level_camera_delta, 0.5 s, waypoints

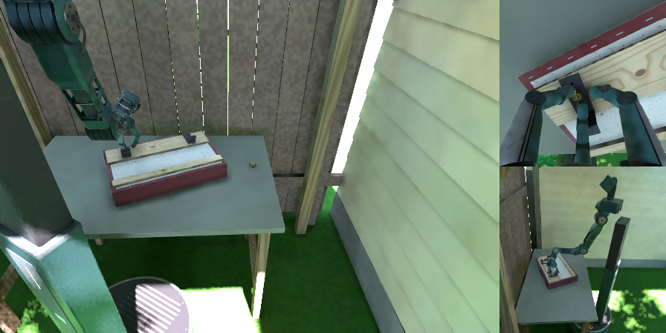R -504 708 1082, 0 100 -1, 89 0 -46, 28, tips 0 -24 153, 19 11 152, -18 11 152. Base. Camera 819, 3 59 81, 100 -5 0

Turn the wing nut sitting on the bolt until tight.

R501500497501524500501t500506498i500500500m497502501 B500500500
